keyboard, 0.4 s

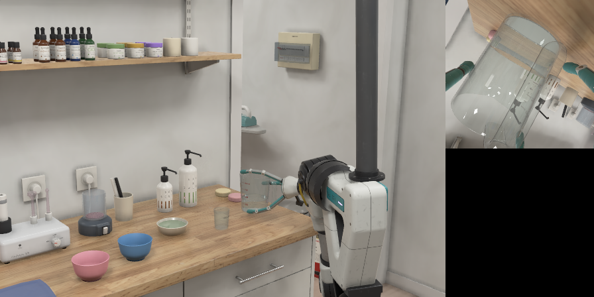R 118 636 2065, -82 21 53, -55 0 -84, 163, tips 0 -91 199, 75 44 200, -75 43 200. Base. Camera 730, 0 23 97, 100 -1 0

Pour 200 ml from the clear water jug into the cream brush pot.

> a1 f6 s2 x6 thumb 0 -1 0 index -5 -3 0 middle 5 -3 0
